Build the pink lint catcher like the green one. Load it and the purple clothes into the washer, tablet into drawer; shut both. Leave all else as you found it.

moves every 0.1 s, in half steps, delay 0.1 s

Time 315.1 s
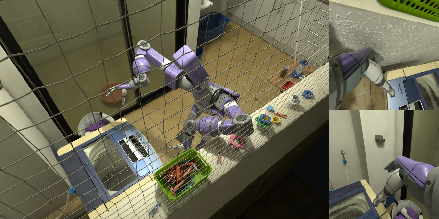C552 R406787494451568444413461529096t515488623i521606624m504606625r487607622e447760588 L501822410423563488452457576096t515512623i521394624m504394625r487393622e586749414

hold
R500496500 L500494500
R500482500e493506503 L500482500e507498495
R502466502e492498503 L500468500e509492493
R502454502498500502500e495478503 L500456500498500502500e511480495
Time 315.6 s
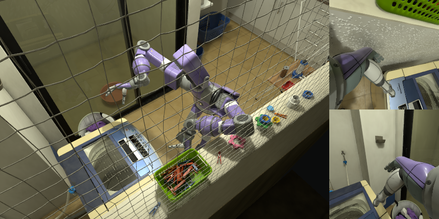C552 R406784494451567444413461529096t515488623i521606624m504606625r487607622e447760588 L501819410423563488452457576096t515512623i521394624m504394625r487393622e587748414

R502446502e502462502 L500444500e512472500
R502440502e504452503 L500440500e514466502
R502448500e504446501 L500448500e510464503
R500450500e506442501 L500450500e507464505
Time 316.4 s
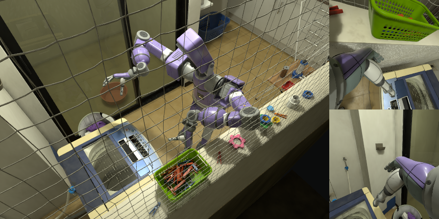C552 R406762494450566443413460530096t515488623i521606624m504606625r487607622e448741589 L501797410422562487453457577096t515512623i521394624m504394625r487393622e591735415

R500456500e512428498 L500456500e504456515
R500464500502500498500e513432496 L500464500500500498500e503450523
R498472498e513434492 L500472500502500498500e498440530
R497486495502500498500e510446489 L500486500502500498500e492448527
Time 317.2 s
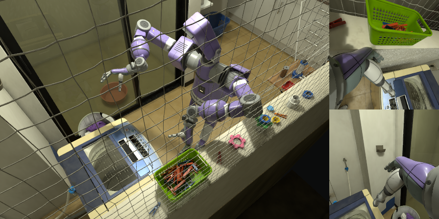C552 R406754493452568444412461529096t515488623i521606624m504606625r487607622e451720587 L501789409424564488452456576096t515512623i521394624m504394625r487393622e591719422

hold
hold
B500498502
B499494507
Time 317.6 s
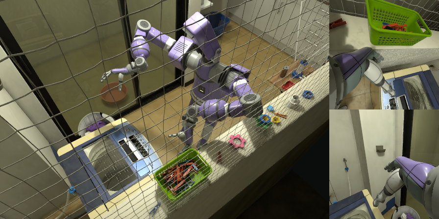C552 R406753494452567444412461529096t515488623i521606624m504606625r487607622e451720587 L501788410424563488452456576096t515512623i521394624m504394625r487393622e591718422

B497488512
R499498504500500500500 B496484516
R499498504 B496479521
B496476525
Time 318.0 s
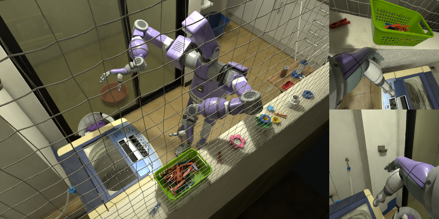C552 R404753492454568443412461526096t515488623i521606624m504606625r487607622e447720588 L502788412424563485449456574096t515512623i521394624m504394625r487393622e592718427

B495472529
B494469532
B494466536
B493464538
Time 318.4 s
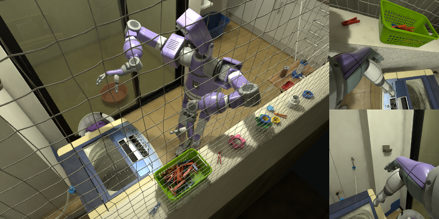C552 R400753488459568439410461518096t515488623i521606624m504606625r487607622e435720587 L505788417426563478443456569096t515512623i521394624m504394625r487393622e592718439

B493463538
B493461540
B494461541
B493461541
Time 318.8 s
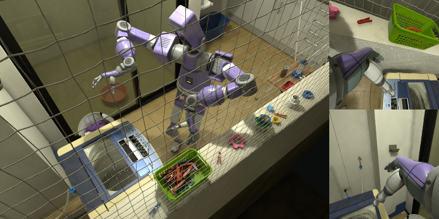C552 R395753483466568434408461507096t515488623i521606624m504606625r487607622e419720585 L507788424429563470435456562096t515512623i521394624m504394625r487393622e592718456

L498500500 B493462540
B493464538
B494466535
B494467534
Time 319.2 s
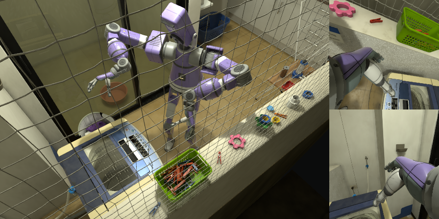C552 R391753477474568431408461496096t515488623i521606624m504606625r487607622e402720581 L509788432433563462428456554096t515512623i521394624m504394625r487393622e589718473

B495471530
B495474527
B496479522
B497483519
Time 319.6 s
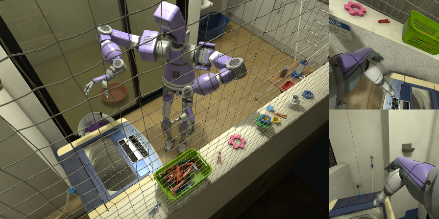C552 R387753472480568429409461489096t515488623i521606624m504606625r487607622e390720577 L509788437436563456424456548096t515512623i521394624m504394625r487393622e586718486

B497487514
B498491509
hold
hold
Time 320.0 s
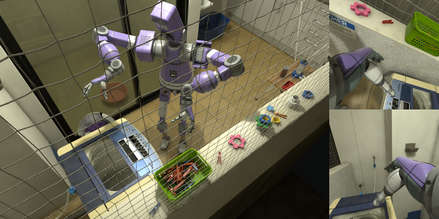C552 R387753470483568428409461485096t515488623i521606624m504606625r487607622e384720574 L509788440438563454422456545096t515512623i521394624m504394625r487393622e584718493

hold
hold
hold
hold
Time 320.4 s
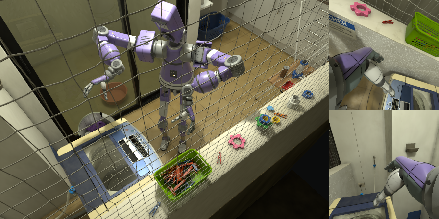C552 R387753470483568428409461485096t515488623i521606624m504606625r487607622e384720574 L510788439438563454422456545096t515512623i521394624m504394625r487393622e584718493

hold
hold
hold
Li499500500m500504500
Li498500500m500524497r500516501
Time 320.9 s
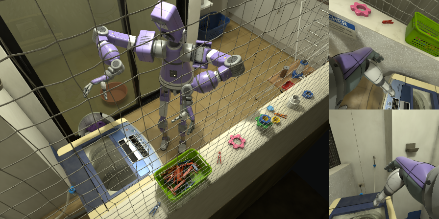C552 R387753470483568428409461485096t515488623i521606624m504606625r487607622e384720574 L510788440438563454422456545096t515512623i521394624m504394625r487393622e584718493

Li496500500m501550480r500543492
Li495500500m502555456r502562465
Lm502534457r503548448
Lm501512474
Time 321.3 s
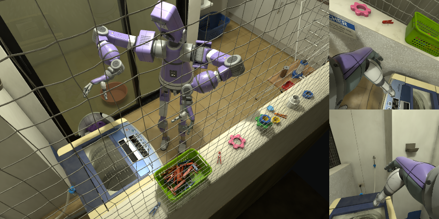C552 R387753470483568428409461485096t515488623i521606624m504606625r487607622e384720574 L510788440438563454422456545078t515512623i517394624m505444604r488439611e584718493

Lm500503492r501504480
Lm500501495r500501494
Lr500499496
L500500500500498502500r500499497
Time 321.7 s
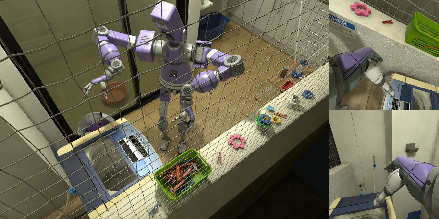C552 R387753470483568428409461485096t515488623i521606624m504606625r487607622e384720574 L510788440438563454422456545071t515512623i515396624m506457577r490461569e584718493

L500498500501494506500r500499498
L502494500504488513500e514510502
L506490499507480523500
L512486498508470531500e534530505
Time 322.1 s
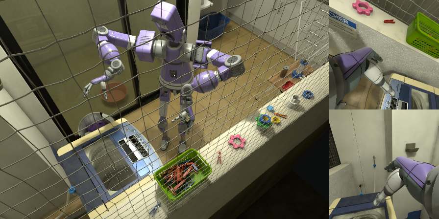C552 R387753470483568428409461485096t515488623i521606624m504606625r487607622e384720574 L510788440437561452422452541071t515512623i515396624m506456575r490460566e585719493

L519484497511462538500e540540506
L529478494512454544500e547546511
L542474492513448550500e552544519
L556472492516438557500e561548529
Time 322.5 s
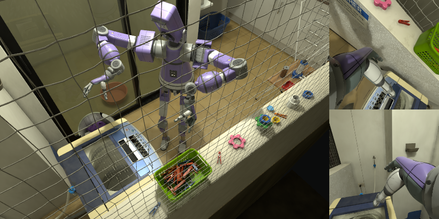C552 R387753470483567428409461485096t515488623i521606624m504606625r487607622e384720574 L514783438437548438430430517071t515512623i515396624m506456575r490460566e592727494

L574468492518430559500e560552535
L592468495518424561500e564552545
L609474499520418561500e565550556
L628468506517410563500e565546568
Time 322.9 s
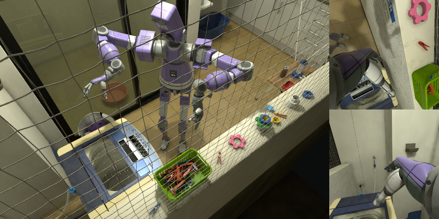C552 R387753470483568428409461485096t515488623i521606624m504606625r487607622e383720574 L529777436457533416467408481071t515512623i515396624m506456575r490460566e605737502

L643466516518406561500e565538580
L653470532516402559500e560532587
L655464544513400554500e555520597
L659460561509398552500
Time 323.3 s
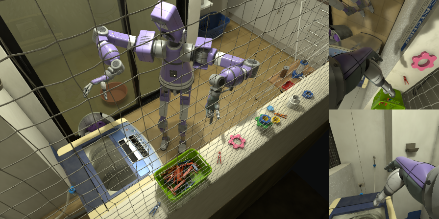C552 R387753470483567428409461485096t515488623i521606624m504606625r487607622e383720574 L560770440505535406529410468071t515512623i515396624m506456575r490460566e619745519

L649454576503400547500
L639448588500402542500e529486611
L626440597497404538500e521468612
L607432602494408531500e509456606
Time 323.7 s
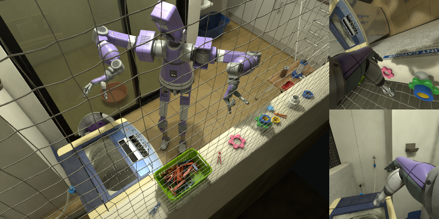C552 R387753470483568428409461485096t515488623i521606624m504606625r487607622e384720574 L594761457553548430571430505071t515512623i515396624m506456575r490460566e627746542

L590424606488410527500e500452603
L568416605483418522500e491448596
L551416600480424515500e481444588
L533418594478430511500e475440579
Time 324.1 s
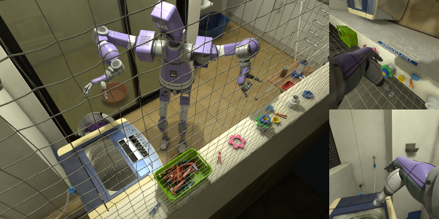C552 R387753470483567428409461485096t515488623i521606624m504606625r487607622e384720574 L614746481575557467564447555071t515512623i515396624m506456575r490460566e627735564

L515424581479440507500e470444567
L504428571479448505500e468446556
L496440560482456501500e467452546
L493446550482464499500e470458540
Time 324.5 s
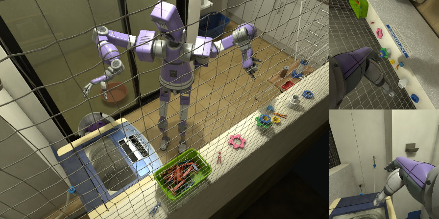C552 R387753470483568428409461485096t515488623i521606624m504606625r487607622e384720574 L618730500580559494535462586071t515512623i515396624m506456575r490460566e620724579

L490458539484472500500e473466531
L490466529488478498500
L494480517492486499500
L497490508496494499500
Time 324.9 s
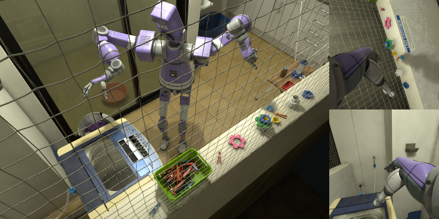C552 R387753470483567428409461485096t515488623i521606624m504606625r487607622e384720574 L616720509581558505514472595071t515512623i515396624m506456575r490460566e615716585

hold
hold
hold
hold
L495512481499506504500t500495501i500505501
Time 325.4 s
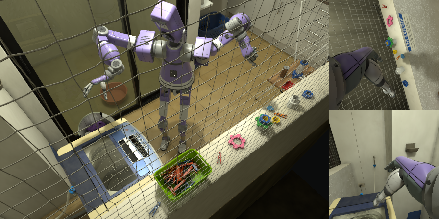C552 R387753470483567428409461485096t515488623i521606624m504606625r487607622e384720574 L616719510581558506511474596071t515512623i515396624m506456575r490460566e614715586

L490526458499512506500
L487542436499516510500t500495501i500505500
L483550423498520512500t500492502i500501500m500500499
L480554416500524514500t501471502i501522501m500500497r500500498
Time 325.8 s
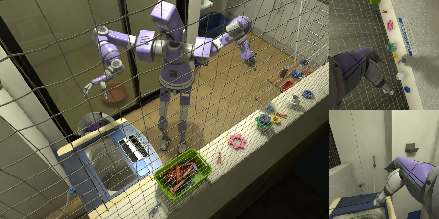C552 R387753470483567428409461485096t515488623i521606624m504606625r487607622e384720574 L614723503579562500519475595061t515507624i515405627m506456575r490460566e617717581

L480554416498524514500t500498500i500496498m501500500r500500499
L480554416498522514500t500483500i500510500m500500499r500500499
L480554416498522514500t499502499i499491498m500500502r500500501
L477552418498522512500t499495499i499501497
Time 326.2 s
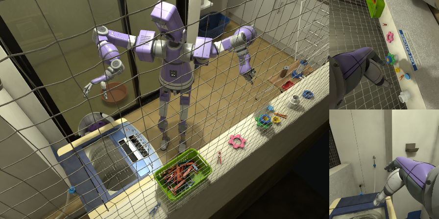C552 R387753470483567428409461485096t515488623i521606624m504606625r487607622e384720574 L610735484571569487537479590042t515494626i516416629m507456573r490460565e622722569

L475554418498524512500t500506498i500491496m500500501
L473554417498522512500t500511499i500489497
L471552417498522512500t500514499i500485498
L469552417498522512500i500490500
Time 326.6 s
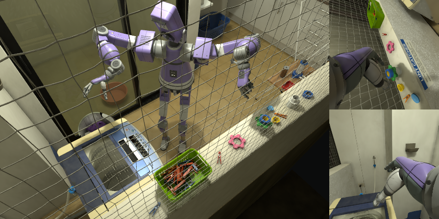C552 R387753470483567428409461485096t515488623i521606624m504606625r487607622e384720574 L605747466562575476553483583044t515494625i515413626m506456574r490460566e626729556

L467552417498522514500
L465552416498520512500i500499500
L463550418498518512500
L463550420496518512500
